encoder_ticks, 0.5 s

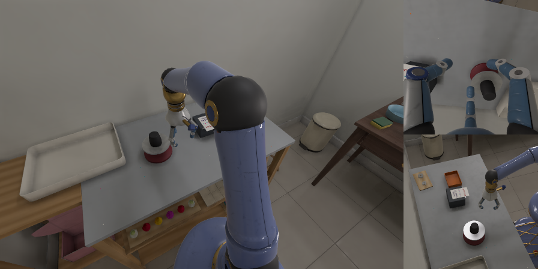R joints 0 22 10 92 -4 66 -70, 526 62 179, 0 0 -100, 17 99 0, 72, tips 0 -47 147, 37 21 147, -37 21 147. Torso joints 472. Base. Camera 18 127 698, 67 -21 -71, -30 -95 0
2045,2303,2157,3096,2001,2798,1256,72,0,-47,147,37,21,147,-37,21,147,472,0,0,2048

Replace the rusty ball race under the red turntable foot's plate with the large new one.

1938,2508,2156,2780,1972,2906,1384,67,0,-42,146,36,21,147,-36,21,147,472,0,0,2048
